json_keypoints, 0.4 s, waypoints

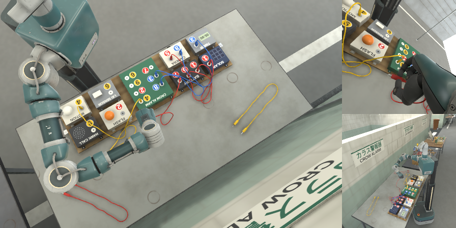R 394 -124 149, 3 1 -100, -76 65 -1, 0, tips 18 36 106, 19 56 108, 7 45 63, -10 43 56, -22 42 51. Base. Camera 588 -272 1187, -10 22 -97, 91 41 0
{"arm": {"points": [390.4, -125.7, 269.3, 401.3, -130.8, 149.5, 386.0, -117.8, 149.2], "thumb": [17.6, 35.6, 106.0], "index": [19.5, 55.9, 108.0], "middle": [6.8, 45.1, 62.9], "ring": [-10.0, 43.0, 55.7], "little": [-22.0, 42.1, 50.6]}, "base": [0.0, 0.0, 0.000]}

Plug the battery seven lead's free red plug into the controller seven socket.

{"arm": {"points": [346.5, -59.7, 255.7, 386.1, -37.0, 144.2, 372.2, -22.6, 144.0], "thumb": [19.6, 51.2, 97.0], "index": [21.5, 40.9, 98.0], "middle": [6.8, 44.3, 63.5], "ring": [-10.1, 43.3, 55.6], "little": [-21.4, 41.3, 51.1]}, "base": [0.1, 0.0, 0.000]}
